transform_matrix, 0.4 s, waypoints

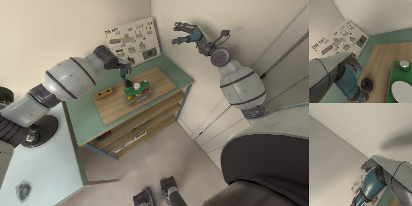R 680 -373 367, 56 83 -1, 83 -56 6, 119, tips 21 -14 152, 30 130 154, 6 130 155. L 770 -83 105, -1 0 -100, -86 52 1, 76, tips 21 -10 154, 30 -106 155, 6 -106 154. Base. Camera 168 -28 654, 50 -22 -84, -40 -92 0
right matrix: -0.040 0.829 0.558 0.680 0.042 -0.556 0.830 -0.373 0.998 0.057 -0.012 0.367; gripper: 0.119; thumb: 0.021 -0.014 0.152; index: 0.030 0.130 0.154; middle: 0.006 0.130 0.155
left matrix: -0.518 -0.856 -0.006 0.770 -0.856 0.518 0.000 -0.083 0.003 0.005 -1.000 0.105; gripper: 0.076; thumb: 0.021 -0.010 0.154; index: 0.030 -0.106 0.155; middle: 0.006 -0.106 0.154
base: 0.000 0.000 0.000

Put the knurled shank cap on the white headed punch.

right matrix: -0.041 0.829 0.558 0.679 0.038 -0.557 0.830 -0.373 0.998 0.055 -0.009 0.366
left matrix: -0.514 -0.858 0.002 0.778 -0.858 0.514 -0.003 -0.081 0.001 -0.003 -1.000 0.084; thumb: 0.021 -0.009 0.154
base: 0.001 0.000 0.000
